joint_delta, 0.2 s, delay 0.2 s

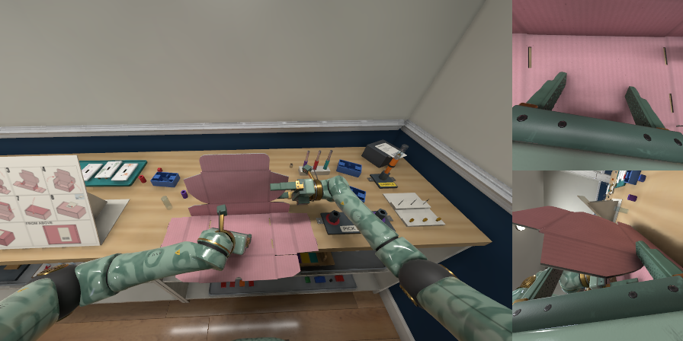R joints 37 23 -30 72 147 -86 -1, 509 -68 139, -1 100 -2, 44 -1 -90, 110. L joints 44 29 -78 117 39 -97 98, 426 60 18, 57 -14 -81, -24 -97 0, 90. Torso joints 330. Base. Head -2 43. Camera 151 -3 571, 73 -3 -68, -3 -100 0

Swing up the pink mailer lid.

R571501529365508440700499 L498505499499499513497494 B500500500 E501500
